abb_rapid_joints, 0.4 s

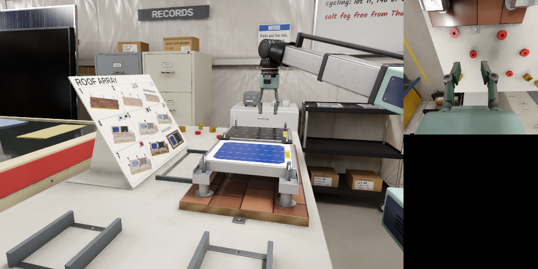R joints -38 104 152 152 0 -105 42, 630 458 1009, -1 0 -100, 7 100 0, 44. Torso joints 557. Base. Camera -477 494 1157, 96 19 -22, 20 -98 0
MoveAbsJ [-38.2,104.3,152.1,152.2,0.1,-104.6,42.2], vmax, fine, tool0;
g_MoveTo 43.6;
Set_torso [557.4];
Set_base [0.0,0.0,0.0];

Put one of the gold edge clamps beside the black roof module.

MoveAbsJ [-32.0,100.0,173.9,174.1,-0.1,-100.1,36.0], vmax, fine, tool0;
